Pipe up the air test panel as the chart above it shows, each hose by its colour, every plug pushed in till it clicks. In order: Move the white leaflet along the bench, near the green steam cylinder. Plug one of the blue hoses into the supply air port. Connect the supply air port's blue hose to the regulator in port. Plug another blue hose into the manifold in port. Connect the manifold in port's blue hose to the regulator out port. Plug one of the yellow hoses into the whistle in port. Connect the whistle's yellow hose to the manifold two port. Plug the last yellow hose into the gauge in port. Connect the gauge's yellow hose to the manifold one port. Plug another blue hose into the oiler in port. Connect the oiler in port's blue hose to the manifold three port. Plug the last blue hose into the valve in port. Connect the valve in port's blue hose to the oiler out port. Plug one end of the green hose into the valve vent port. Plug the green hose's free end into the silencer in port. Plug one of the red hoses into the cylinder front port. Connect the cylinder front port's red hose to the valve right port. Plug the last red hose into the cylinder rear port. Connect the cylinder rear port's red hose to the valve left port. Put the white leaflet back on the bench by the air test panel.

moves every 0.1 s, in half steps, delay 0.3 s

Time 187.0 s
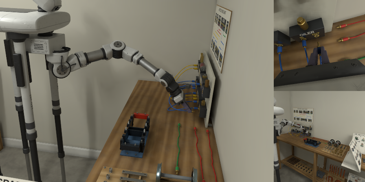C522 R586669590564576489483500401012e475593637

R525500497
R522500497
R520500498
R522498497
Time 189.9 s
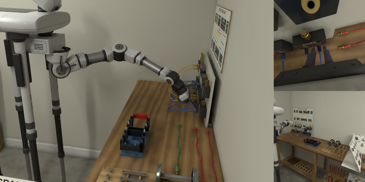C522 R591663589563577491485500401025e477593633

R480484468500454503500e514494461
R481488467500450503500e520504452
R480490468500450503500
R477492467500450503500
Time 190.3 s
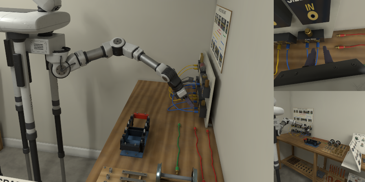C522 R586657585563577507511500401025e477587629

R476494466500450503500
R476498466500450503500
R476502466498450501500
R475506464498450501500
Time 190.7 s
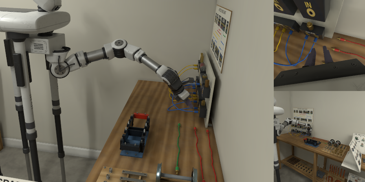C522 R581655578554579528546500411025e481587616

R475508464500450503500
R473510462498452501500
R476512463498452501500
R477512465498450501500
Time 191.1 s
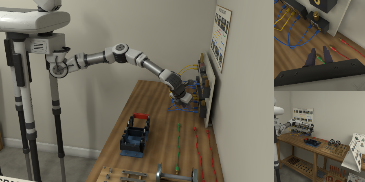C522 R575656570539580545576500435025e484592599

R475516464498450501500
R477524467499458498500
R484534477499470498500
R489538488500482500500
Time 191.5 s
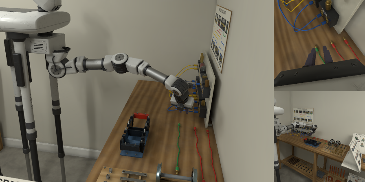C522 R570659562519582555594501467025e483603578

R495534496
R500524500e489526478
R501512502e493518483
Re495510489
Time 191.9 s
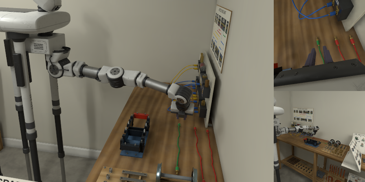C522 R567667559510582557598501481025e479615563

hold
hold
hold
hold
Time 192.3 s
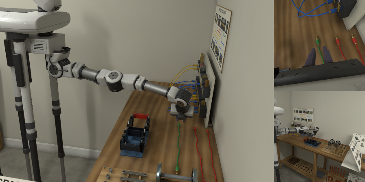C522 R567669559510582557598500481025e478617561

R503518518500498500500e518484546
R502534538500496500500e528478578
R501546553498496501500
R501550550497496500500
R502546538
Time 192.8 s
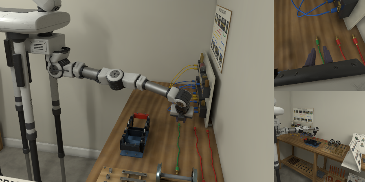C522 R567672563510581557598500483025e481615569

R502536520500498500500
R500526507
R501516502
R500508500
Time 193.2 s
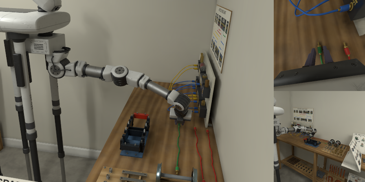C522 R568682571509582557599500485025e483617578

hold
hold
R501508502500500500475
hold
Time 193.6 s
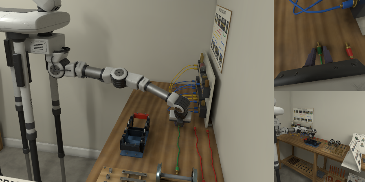C522 R568683571509582557599500485025e483618577

hold
hold
hold
hold
hold
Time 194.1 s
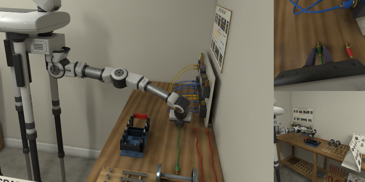C522 R567683571509582557599500485013e483618577

hold
R503492500
R501476502
R502454506500506500500
R505440511498514501500
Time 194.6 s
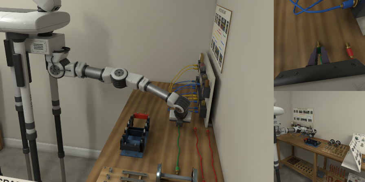C522 R567683571509582557599500485012e483618577

R512440524498528501500
R516446533500540500500
R516448540500548500500
R515450538500550503500
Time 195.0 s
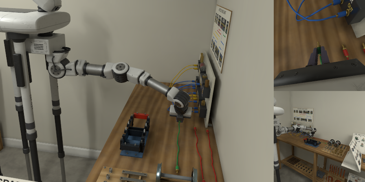C522 R569673573513582556597500477012e485606588

R516450540500550503500
R518452539500550500500
R517452542500550500500
R516454540500552500500
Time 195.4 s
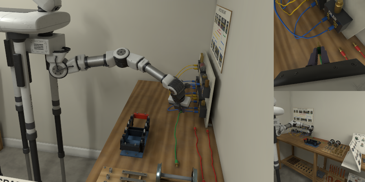C522 R572661581532582548583500444012e483592607

R516456543498552501500e470486590
R516458543498550501500e469498588
R518460546500550500500e469500578
R517460545500550500500
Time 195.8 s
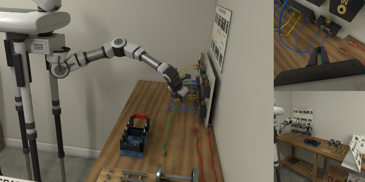C522 R576651590548582532556500417012e477584626

R515462546500550500500
R516464547500550500500
R517470549500548500500
R518476543500544500500
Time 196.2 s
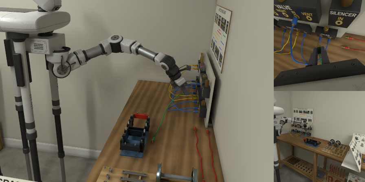C522 R579642599556582512522500402012e470584641

R528488526500530500500
R536502509500516500500
R533508499
R525506497502502499500
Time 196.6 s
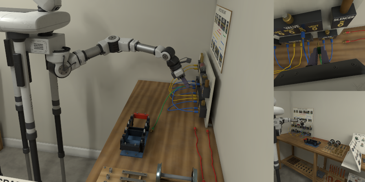C522 R583636609557582493488500401012e468589648

R512502496
R504500499
R503500500
hold
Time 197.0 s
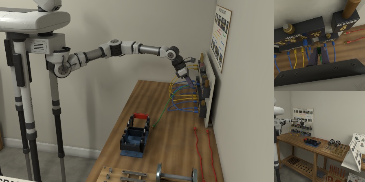C522 R589637609557582490483500401012e471592644

hold
hold
hold
hold
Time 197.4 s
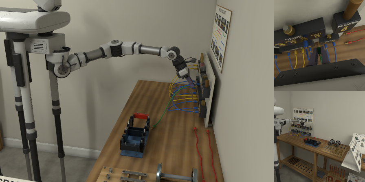C522 R590637609557582490483500401012e471592643

R509498496
R520496493500500497500
R523498494
R522498497
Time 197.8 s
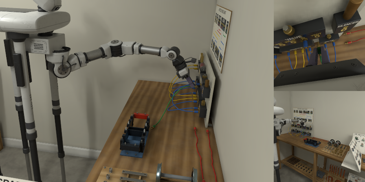C522 R590637609557582490484500401012e472593642

R524498495499498498500
R525500494
R525500494
R524500495
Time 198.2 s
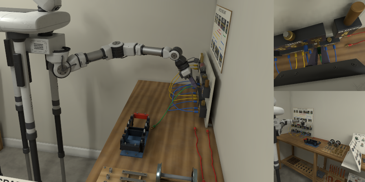C522 R595636608558581490484500401012e475594637

R522500497
hold
R509500499
R504500499
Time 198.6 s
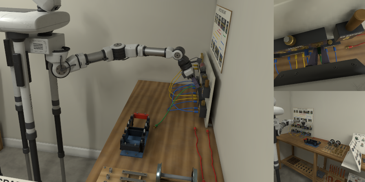C522 R598636607557582491484500401012e478596632

R500500500
R497500500
R497500500
hold
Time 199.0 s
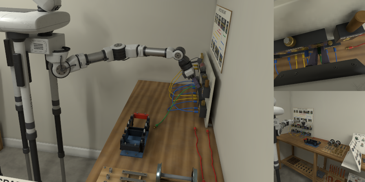C522 R598637607558581491484500401012e477595634

hold
hold
hold
hold
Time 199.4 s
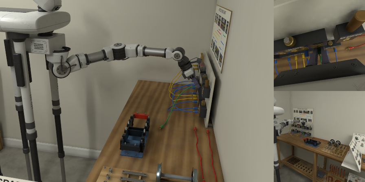C522 R598637607558581491484500401012e477595635

hold
hold
hold
hold
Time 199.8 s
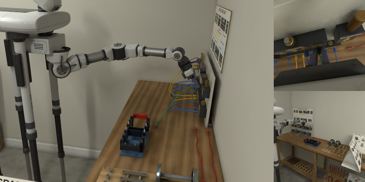C522 R598637607559581491484500401012e477595635

hold
hold
hold
hold
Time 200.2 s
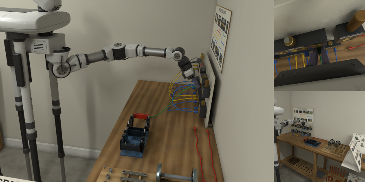C522 R598637607559581491484500401012e476595635

hold
hold
hold
hold
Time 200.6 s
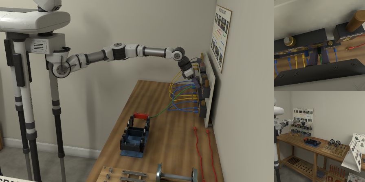C522 R598637607559580491484500401012e476595635

hold
hold
hold
hold
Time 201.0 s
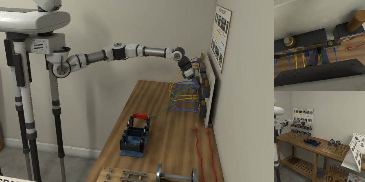C522 R598637607559580491484500401012e476595635

hold
hold
hold
hold
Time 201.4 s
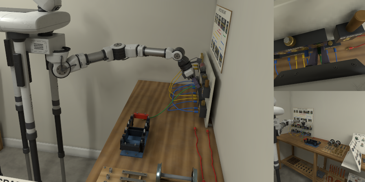C522 R598637607559580491484500401012e476595635

hold
hold
hold
hold
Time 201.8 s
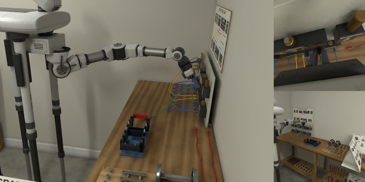C522 R598637607559580491484500401012e476595635

R496500501500502500513
hold
hold
hold
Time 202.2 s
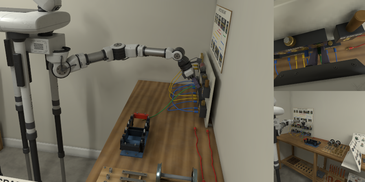C522 R598637607559580490484500401012e476595635

hold
hold
R500500500
R496492501
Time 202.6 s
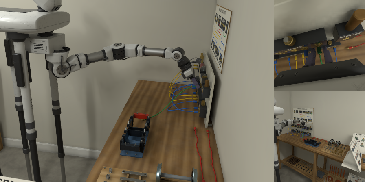C522 R597637607559580490484500401025e476595636

R488480501
R478464503
R470454502500502500500
R461454500501514502500
R454464491500530503500
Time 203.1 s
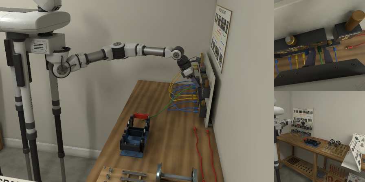C522 R596634607559580490484500401025e474592638

R452474485498542501500
R449484480500548503500
R445490478500552503500
R442494477498554501500
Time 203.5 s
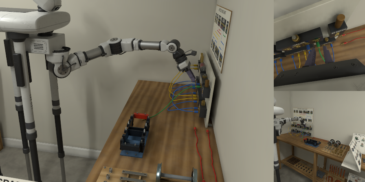C522 R587624606556581482469500405025e469589646

R442504480500552500500
R442510480501552502500
R442518480500554503500
R443522482500554503500
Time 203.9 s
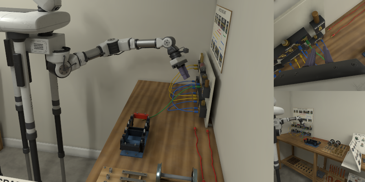C522 R573622602544581461433500426025e465593653

R444528483500552503500
R447532484500552503500
R448534485500552500500
R451536486500552500500
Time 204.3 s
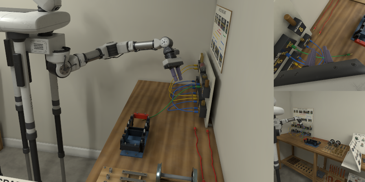C522 R562626598528581449412500453025e464600656

R453540489501552502500
R454542491501552502500
R457544491501552502500
R457544491501552502500
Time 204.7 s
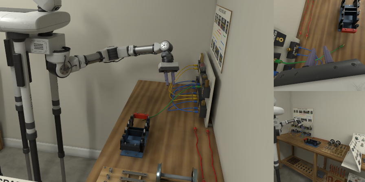C522 R551633595506581442401501490025e465607656

R458544493501552502500
R459546494501552502500
R462546495501552502500
R463546497500552500500
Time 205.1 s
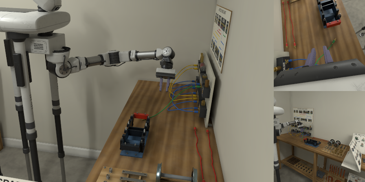C522 R542643593484582445404500529025e468612652

R464548498500552500500
R467548499501552502500e514502475
R472550498503544500500e513484481
R480552499502530499500e506488491
